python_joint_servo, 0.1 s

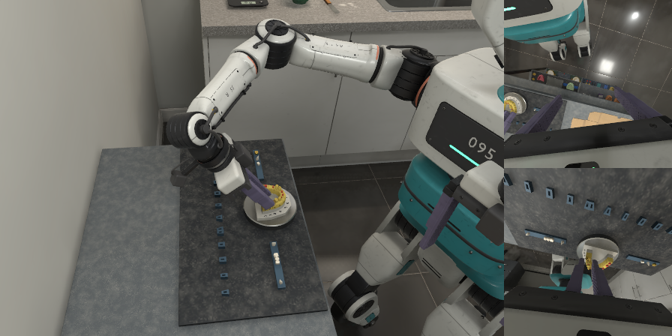R joints 102 40 -108 75 -51 105 51, 417 -236 941, -55 17 -82, -29 -96 -1, 19. L joints 121 39 -82 115 124 -103 82, 322 137 1094, 0 0 -100, 0 100 0, 128. Torso joints 316. Camera 746 226 1584, -38 -61 -70, -86 51 3
right.servo_j([1.779, 0.695, -1.881, 1.301, -0.895, 1.837, 0.889])
right.gripper.move(0.019)
left.servo_j([2.115, 0.682, -1.436, 2.013, 2.172, -1.797, 1.431])
left.gripper.move(0.128)
torso.move(0.316)

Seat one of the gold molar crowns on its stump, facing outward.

right.gripper.move(0.024)
